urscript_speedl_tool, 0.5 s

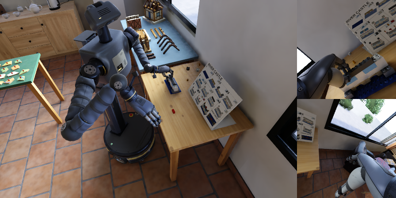R -60 654 496, 0 100 0, 90 0 -44, 96, tips 15 -12 123, 21 106 124, 4 106 125, -13 107 122, -28 104 102. L 104 989 1172, 45 89 11, -87 46 -18, 11, tips 14 -35 124, 24 -60 126, 6 -61 125, -10 -43 56, -22 -41 51. Base. Camera 1075, -6 73 68, 100 8 0

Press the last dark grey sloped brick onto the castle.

speedl(in_tool([-0.001, 0.000, 0.000, 0.00, 0.00, 0.00]), a=5) # right
rq_move(0) # right
set_thumb([0.000, 0.000, 0.000]) # right
set_index([0.000, 0.000, 0.000]) # right
set_middle([0.000, 0.000, 0.000]) # right
set_ring([0.000, 0.000, 0.000]) # right
set_little([0.000, 0.000, 0.000]) # right
speedl(in_tool([0.000, -0.014, -0.021, 0.00, 0.00, 0.00]), a=5) # left
rq_move(255) # left
set_thumb([-0.003, 0.020, 0.007]) # left
set_index([0.001, -0.010, 0.003]) # left
set_middle([0.001, -0.008, 0.003]) # left
set_ring([0.000, 0.002, 0.008]) # left
set_little([0.001, 0.002, 0.006]) # left
set_base([0.000, 0.000, 0.000])
